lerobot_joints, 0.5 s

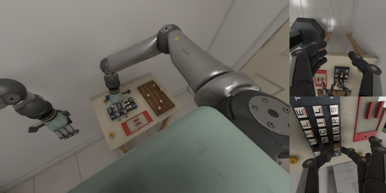R joints 90 20 -114 88 -62 15 -21, 488 -59 870, -21 15 -97, -98 -2 21, 10, tips 0 -15 144, 23 79 145, 0 13 146, -23 78 145. L joints 103 40 -115 114 -71 2 -18, 472 201 948, 0 0 -100, 100 0 0, 52, tips 0 35 145, 23 -34 147, 0 -34 147, -23 -34 147. Torso joints 786. Base. Head -31 56. Camera 117 -36 1501, 48 -29 -83, -52 -85 0
{"right_j1.pos": 90.0, "right_j2.pos": 19.7, "right_j3.pos": -113.8, "right_j4.pos": 88.4, "right_j5.pos": -62.4, "right_j6.pos": 15.0, "right_j7.pos": -20.8, "right_grip.pos": 8, "right_thumb_x.pos": 0.0, "right_thumb_y.pos": -15.4, "right_thumb_z.pos": 144.1, "right_index_x.pos": 23.0, "right_index_y.pos": 78.6, "right_index_z.pos": 145.1, "right_middle_x.pos": 0.0, "right_middle_y.pos": 12.7, "right_middle_z.pos": 145.9, "right_ring_x.pos": -23.0, "right_ring_y.pos": 78.5, "right_ring_z.pos": 145.0, "left_j1.pos": 103.0, "left_j2.pos": 40.5, "left_j3.pos": -115.0, "left_j4.pos": 114.1, "left_j5.pos": -71.0, "left_j6.pos": 2.3, "left_j7.pos": -18.4, "left_grip.pos": 41, "left_thumb_x.pos": 0.0, "left_thumb_y.pos": 35.4, "left_thumb_z.pos": 145.0, "left_index_x.pos": 23.0, "left_index_y.pos": -34.1, "left_index_z.pos": 146.5, "left_middle_x.pos": 0.0, "left_middle_y.pos": -34.1, "left_middle_z.pos": 146.5, "left_ring_x.pos": -23.0, "left_ring_y.pos": -34.1, "left_ring_z.pos": 146.5, "t1.pos": 785.9, "forward.pos": 0.0, "left.pos": 0.0, "turn_left.pos": 0.0, "pan.pos": -31.4, "tilt.pos": 55.7}

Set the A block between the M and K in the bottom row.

{"right_j1.pos": 89.3, "right_j2.pos": 19.6, "right_j3.pos": -114.1, "right_j4.pos": 87.9, "right_j5.pos": -61.9, "right_j6.pos": 14.5, "right_j7.pos": -21.1, "right_grip.pos": 0, "right_thumb_x.pos": 0.0, "right_thumb_y.pos": -4.1, "right_thumb_z.pos": 139.2, "right_index_x.pos": 23.0, "right_index_y.pos": 78.2, "right_index_z.pos": 145.2, "right_middle_x.pos": 0.0, "right_middle_y.pos": -5.1, "right_middle_z.pos": 137.8, "right_ring_x.pos": -23.0, "right_ring_y.pos": 78.1, "right_ring_z.pos": 145.2, "left_j1.pos": 102.9, "left_j2.pos": 40.5, "left_j3.pos": -115.0, "left_j4.pos": 114.1, "left_j5.pos": -71.0, "left_j6.pos": 2.3, "left_j7.pos": -18.5, "left_grip.pos": 41, "left_thumb_x.pos": 0.0, "left_thumb_y.pos": 34.7, "left_thumb_z.pos": 145.2, "left_index_x.pos": 23.0, "left_index_y.pos": -34.2, "left_index_z.pos": 146.5, "left_middle_x.pos": 0.0, "left_middle_y.pos": -34.2, "left_middle_z.pos": 146.5, "left_ring_x.pos": -23.0, "left_ring_y.pos": -34.2, "left_ring_z.pos": 146.5, "t1.pos": 786.0, "forward.pos": 0.0, "left.pos": 0.1, "turn_left.pos": 0.0, "pan.pos": -31.3, "tilt.pos": 55.7}
